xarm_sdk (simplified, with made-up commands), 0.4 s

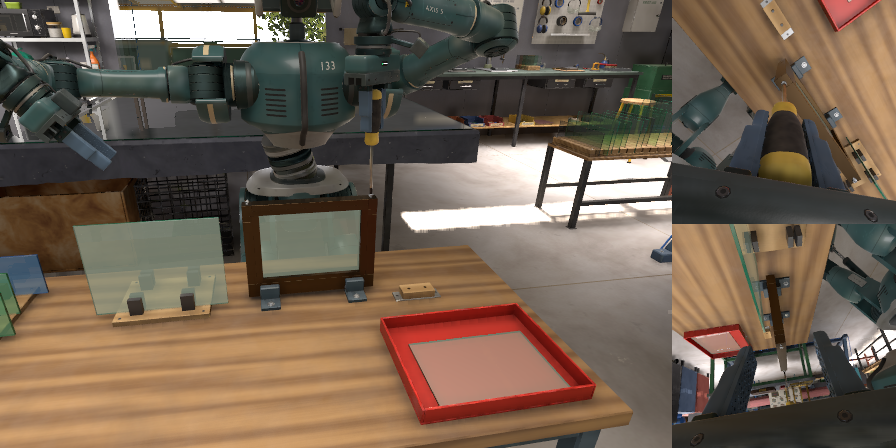R 391 -377 1077, -9 65 -76, -99 -14 0, 53. L 391 102 1121, 2 2 -100, 65 -76 0, 29. Base. Camera 1179 -112 1279, -90 17 -41, 18 98 1
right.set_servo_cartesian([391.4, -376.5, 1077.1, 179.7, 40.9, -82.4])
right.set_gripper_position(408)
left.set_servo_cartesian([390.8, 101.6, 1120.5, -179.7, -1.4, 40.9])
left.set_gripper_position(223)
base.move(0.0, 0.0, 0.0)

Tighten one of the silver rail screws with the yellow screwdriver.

right.set_servo_cartesian([391.7, -376.5, 1076.9, 179.7, 40.9, -82.4])
left.set_servo_cartesian([389.9, 103.1, 1116.5, -179.4, -0.5, -13.5])
left.set_gripper_position(9)
base.move(-0.1, 0.1, 0.0)
